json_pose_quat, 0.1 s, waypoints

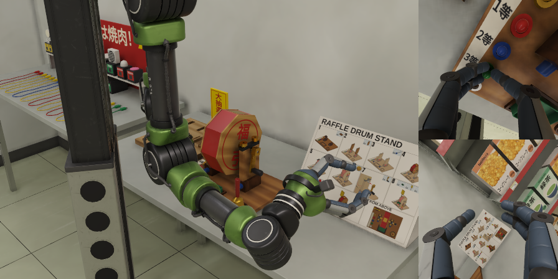R 433 -422 420, 97 25 -4, 15 -69 -71, 42, tips 0 -30 145, 12 29 147, -12 29 147. L 148 382 40, -1 0 -100, 91 -42 -1, 6, tips 0 13 145, 12 -7 146, -12 -13 146. Base. Camera 43 -1184 905, 12 90 -43, 99 -15 -3
{"right": {"position": [0.433, -0.422, 0.420], "rotation": [0.344, -0.696, 0.192, -0.600], "gripper": 0.042, "thumb": [0.000, -0.030, 0.145], "index": [0.012, 0.029, 0.147], "middle": [-0.012, 0.029, 0.147]}, "left": {"position": [0.148, 0.382, 0.040], "rotation": [0.002, -0.842, -0.540, 0.003], "gripper": 0.006, "thumb": [0.000, 0.013, 0.145], "index": [0.012, -0.007, 0.146], "middle": [-0.012, -0.013, 0.146]}, "base": [0.000, 0.000, 0.000]}

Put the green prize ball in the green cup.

{"right": {"rotation": [0.350, -0.696, 0.192, -0.598], "gripper": 0.043, "middle": [-0.012, 0.030, 0.147]}, "left": {"position": [0.148, 0.382, 0.039], "rotation": [0.000, -0.841, -0.540, 0.002], "gripper": 0.010, "thumb": [0.000, 0.015, 0.145], "index": [0.012, -0.011, 0.146], "middle": [-0.012, -0.016, 0.146]}, "base": [0.000, 0.000, -0.001]}
